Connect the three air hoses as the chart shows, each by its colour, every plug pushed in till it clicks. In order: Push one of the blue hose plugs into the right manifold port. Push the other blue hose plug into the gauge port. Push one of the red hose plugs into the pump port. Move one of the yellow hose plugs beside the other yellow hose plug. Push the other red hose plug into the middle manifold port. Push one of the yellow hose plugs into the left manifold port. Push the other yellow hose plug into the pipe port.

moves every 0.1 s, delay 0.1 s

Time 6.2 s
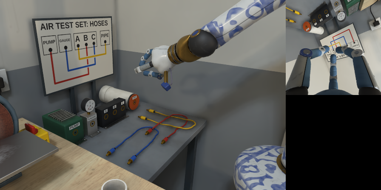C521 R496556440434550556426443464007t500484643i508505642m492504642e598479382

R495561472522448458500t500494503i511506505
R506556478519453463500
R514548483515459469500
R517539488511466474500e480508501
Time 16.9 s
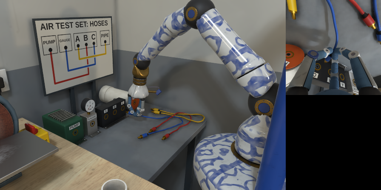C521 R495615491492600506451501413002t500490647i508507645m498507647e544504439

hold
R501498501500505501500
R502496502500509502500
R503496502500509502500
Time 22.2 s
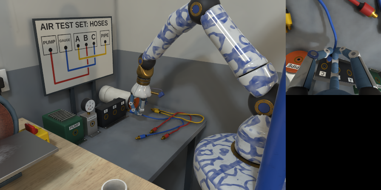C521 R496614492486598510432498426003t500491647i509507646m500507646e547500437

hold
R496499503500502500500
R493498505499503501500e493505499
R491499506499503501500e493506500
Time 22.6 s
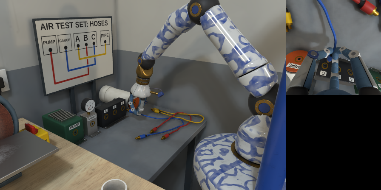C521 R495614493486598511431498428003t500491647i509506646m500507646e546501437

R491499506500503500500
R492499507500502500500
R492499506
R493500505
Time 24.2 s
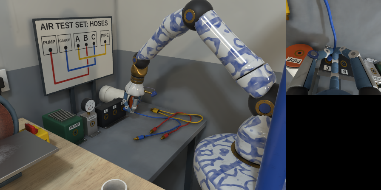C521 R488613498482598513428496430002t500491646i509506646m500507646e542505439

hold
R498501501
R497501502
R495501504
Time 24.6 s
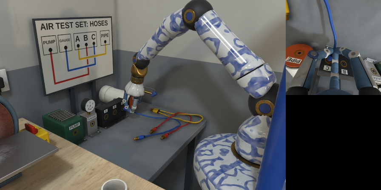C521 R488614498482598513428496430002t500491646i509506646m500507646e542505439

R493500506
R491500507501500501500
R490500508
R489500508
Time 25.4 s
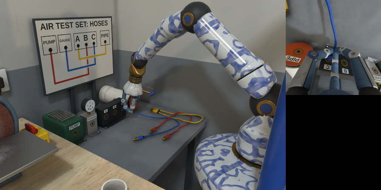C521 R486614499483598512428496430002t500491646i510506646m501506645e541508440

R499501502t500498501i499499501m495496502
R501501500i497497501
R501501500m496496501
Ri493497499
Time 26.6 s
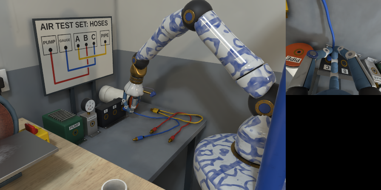C521 R487614498481597513428496430001t500488647i510503649m501504645e542506439

Rm534476458
hold
hold
hold
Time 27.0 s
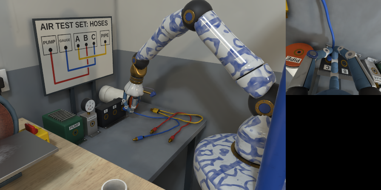C521 R487614498481597513428496430001t500489647i509503649m501504645e542506439

Rt500535473
hold
hold
hold
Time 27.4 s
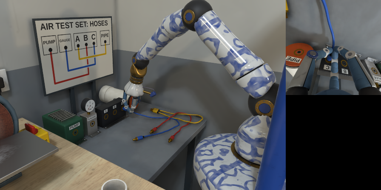C521 R487614498481597513428496430001t500489647i509503649m501504645e542506439

hold
hold
hold
hold
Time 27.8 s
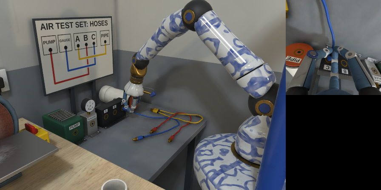C521 R487614498481597513428496430001t500489647i509503649m501504645e542506439

hold
Ri456477451
hold
hold
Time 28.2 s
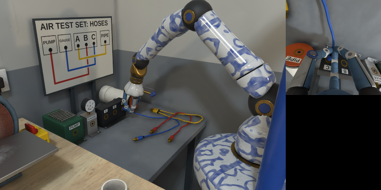C521 R487614498481597513428496430001t500489647i509503649m501504645e542506439

hold
hold
hold
hold
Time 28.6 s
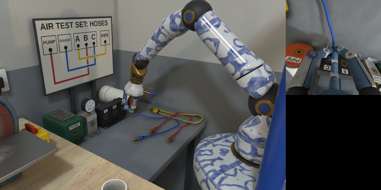C521 R487614498481597513428496430001t500489647i509503649m501504645e542506439

hold
hold
hold
hold
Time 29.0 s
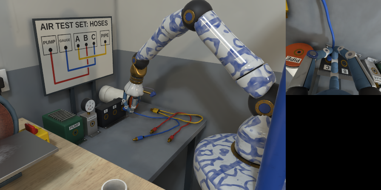C521 R487614498481597513428496430001t500489647i509503649m501504645e542506439

hold
hold
hold
hold
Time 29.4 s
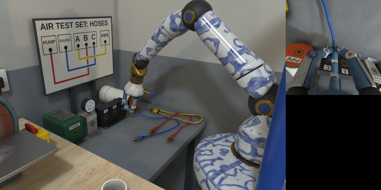C521 R487614498481597513428496430001t500489647i509503649m501504645e542506439

hold
hold
hold
hold
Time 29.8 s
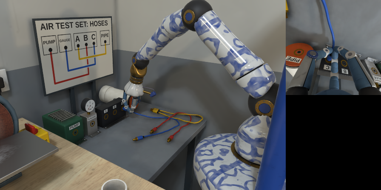C521 R487614498481597513428496430001t500489647i509503649m501504645e542506439

hold
hold
hold
hold
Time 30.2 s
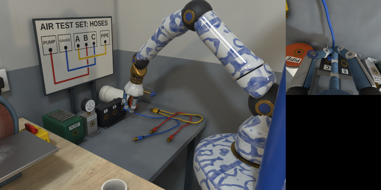C521 R487614498481597513428496430000t500489647i509503649m501504645e542506439

hold
hold
hold
hold
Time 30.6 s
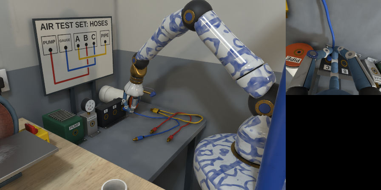C521 R487614498481597513428496430000t500489647i509503649m501504645e542506439

hold
hold
hold
hold
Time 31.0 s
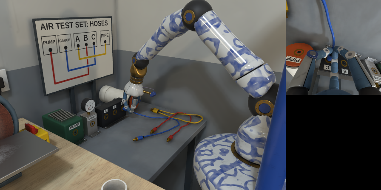C521 R487614498481597513428496430000t500489647i509503649m501504645e542506439

hold
hold
hold
hold
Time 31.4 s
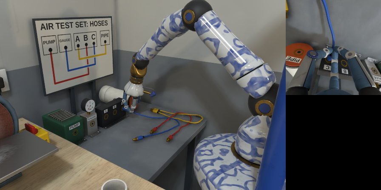C521 R487614498481597513428496430000t500489647i509503649m501504645e542506439

hold
hold
hold
hold
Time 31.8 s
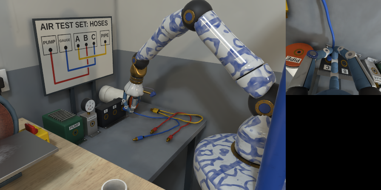C521 R487614498481597513428496430000t500489647i509503649m501504645e542506439

hold
hold
hold
hold
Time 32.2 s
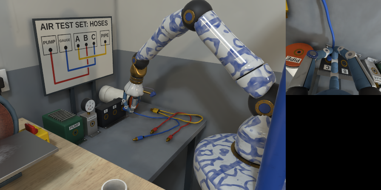C521 R487614498481597513428496430000t500489647i509503649m501504645e542506439

hold
hold
hold
hold
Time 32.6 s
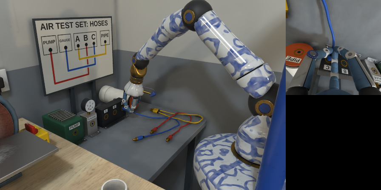C521 R487614498481597513428496430000t500489646i509503649m501504645e542506439

hold
hold
hold
hold
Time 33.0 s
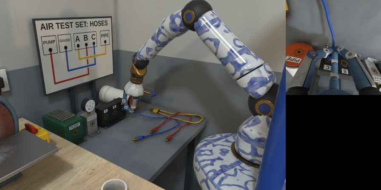C521 R487614498481597513428496430000t500490646i509503649m501504645e542506439

Rt500532476i459478456m532478463
Rt500518488i474487477m516487483
R501500500t500498498i498501494m492501499
Rt500489500i510508498m481508502
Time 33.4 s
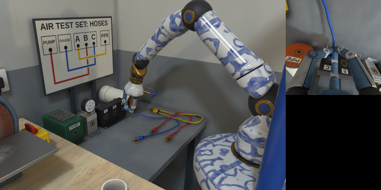C521 R487614498481597513428496430001t500489645i510504648m501505643e542506439

Rt500487501i511509498m478508503
Rt500489502m478508504
Rt500497501i504503501m482504503
Ri501500501m485502502
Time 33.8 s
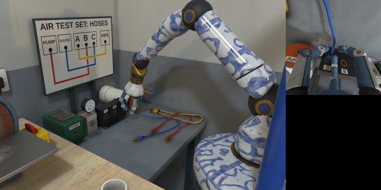C521 R487614498481597513429496430030t500477647i519512646m482514646e542505439

Rm492499501
hold
R501498500m496497501
R502495499m497496501
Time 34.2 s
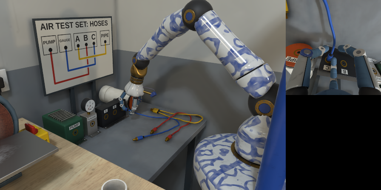C521 R487614498481597513429496430034t500478647i520511647m475515647e543505439

R504491498m499495501
R507485496m502495500
R510480491501497500500m505497499
R513476484504492501500m507500499
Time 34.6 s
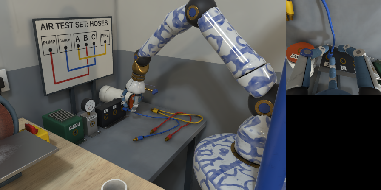C521 R489609497481597514429496430033t500478647i519511647m474511648e544503438

R514477476509483502500
R513484468514473502500
R511492462517466500500
R509499459516461496500
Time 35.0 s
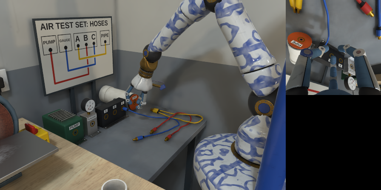C521 R494601486473594522453507412029t500478647i519511647m480511647e555491429

R507503460511460491500
R506506463503461485500
R506507466496463481500e497502505
R505508471492467482500e491507511
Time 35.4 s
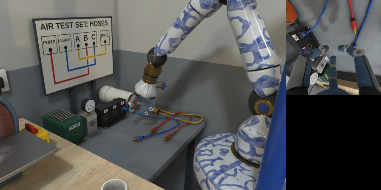C521 R497602469476596517512520403029t500478647i519511647m480511647e561486423

R503510476490472485500
R502513482491479489500
R501514488493486493500
R501514494496493496500
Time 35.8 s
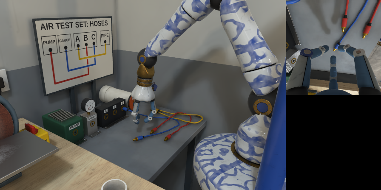C521 R499608458494600498551501414029t500478647i519511647m480511647e556491430

R501510498
R500505500
R500501500
hold
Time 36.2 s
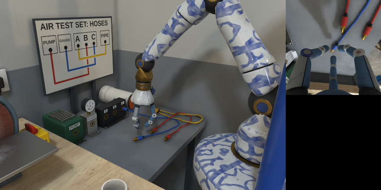C521 R499611458495600496553499415029t500478647i519511647m480511647e554492431

hold
hold
hold
hold
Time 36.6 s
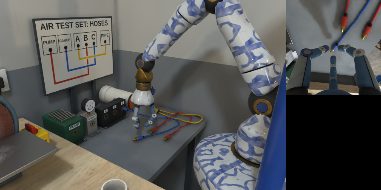C521 R499611458495600496553499415029t500478647i519511647m480511647e554492431

hold
hold
hold
hold
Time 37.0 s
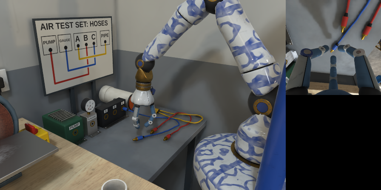C521 R499611458495600496553499415029t500478647i519511647m480511647e554492431

hold
hold
hold
hold
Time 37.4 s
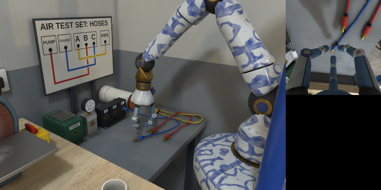C521 R499611458495600496553499415029t500478647i519511647m480511647e554492431

hold
hold
hold
hold
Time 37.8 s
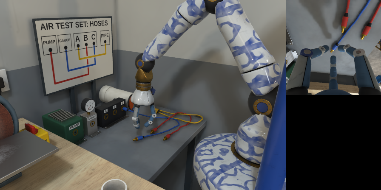C521 R499611458495600496553499415029t500478647i519511647m480511647e554492431

R504505498501502500500
R509511496501503500500
R513517494500504501500
R513520494500504501500
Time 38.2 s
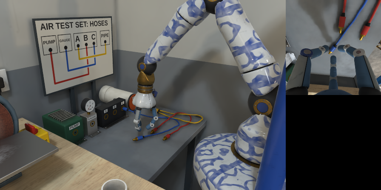C521 R503615456495600497549500413029t500478647i519511647m480511647e554493431

R509521496500503500500
R505520498t500503500i498499500m503499500
R502515499t500506500i496498500m505497500
R501510500i496498500
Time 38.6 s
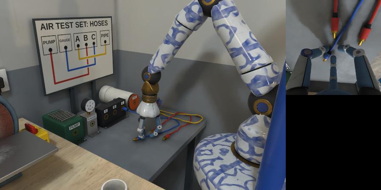C521 R505623455495600497547500412026t500479647i519511647m482511647e552495433

R500505500t500506500i496498500m505497500
Rt500505500m505497500
Rt500505500i497498501m505497500
Rt500506500i497498501m505496500
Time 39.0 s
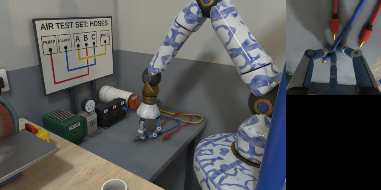C521 R505624455494600498547501412014t500486647i514508646m488508647e551495434

Rt500506499i497498500m505496499
Rt500507499i496497500m506496499
R500504499t500507499i496497500m505496499
R500503499t500502499i496497500m505495499
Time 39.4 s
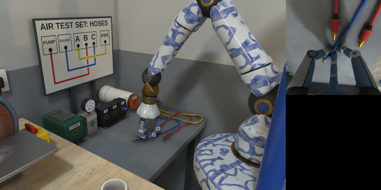C521 R505624455494600498547501412009t500488648i512508647m492507648e551495434

Ri495496499m506494498
R500504499i494496499m506493498
Ri494497499m506494498
R500504500i494497499
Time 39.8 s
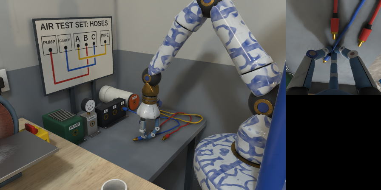C521 R505624455494600498547501412006t500486648i510505648m494505649e551495433

Ri493497499
Ri493497499m505495498
Rt500517492i482490488m519487486
R499503500t500530481i468482471m534479468
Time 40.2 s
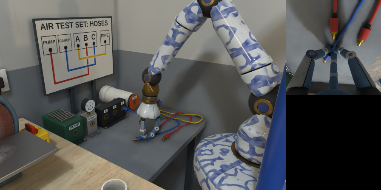C521 R505623455495600497547500412003t500485648i507503648m496504649e552495434

R500496500t500539471i460477454m542474450
R499486500500501501500
R496476499502505503500t500535474i461478458m539475455
R491473498504509506500t500530480i466481468m534479466
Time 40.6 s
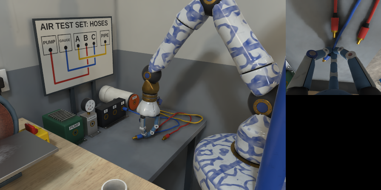C521 R505620455493600498546501411000t500487647i507503647m497503648e553494433

R484477496505514510500t500525485i472484476m528482474
R479483496505520513500t500524486i473485478m527483476
R474488494504524514500t500527483i470483473m530480471
R470491493502527514500t500530480i466481468m534478466
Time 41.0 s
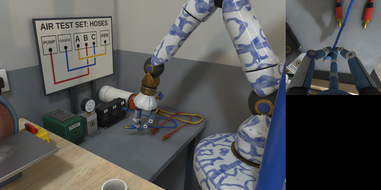C521 R495610453477597510517514402001t500487648i507503647m497504648e557488422

R466495493498529510500t500533477i463480463m536477460
R464499494493530504500t500536474i461478458m539475455e472509482
R466502495490529497500t500537472i460477455m540475452
R468503495489526493500
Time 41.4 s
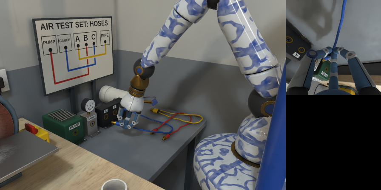C521 R481609451476596514473507404000t500487647i507503647m497503648e546491414

R472504496490523492500
R475505498492519493500
R479507500494515494500t500535475i461479459m538476456
R482508502496510496500t500530480i466481468m534479466
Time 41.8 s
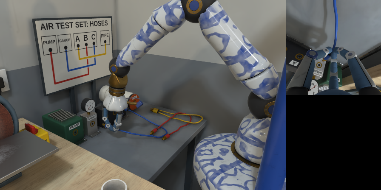C521 R470612450490599507447501415000t500487647i507503647m497503648e534500414

R487508505498505498500t500525485i472485476m528482474
R492507505t500520489i477488483m523485482
R497504503
hold
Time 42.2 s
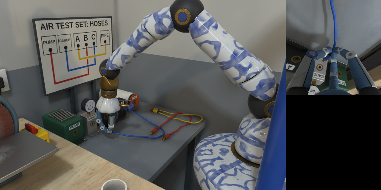C521 R466614451492600506443500418001t500487648i507503647m497504648e529505416

Rm523485481
hold
R500500500500501500500
hold
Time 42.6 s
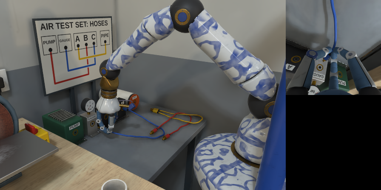C521 R466614451492600506443500418001t500487648i507503647m497504648e529505416

hold
R497498503501499501500
R494497505501498501500
R492497506501498502500
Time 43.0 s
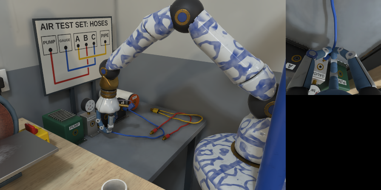C521 R465614452491599506444500417001t500487648i507503647m497504648e529505416

R491498506501498502500
R492498506
R493499506501499500500
R493499505
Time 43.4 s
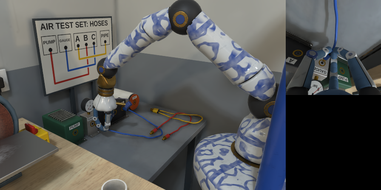C521 R462613455490599507445500416001t500487648i507503647m497504648e528506417

R494500504
R495500504501500502500
R496500503501500503500
R496500502502500504500
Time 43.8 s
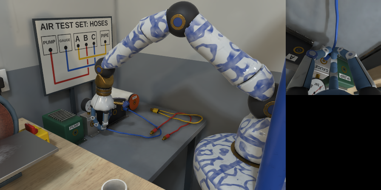C521 R459613457488599509446501416001t500487648i507503647m497504648e527508418

R497500503503501504500t500524486i473485478m527482476
R497500503504501504500t500528483i469483473m531480471
R496500503503500504500t500531480i466481468m534478466
Rt500534477i463480463m536477460
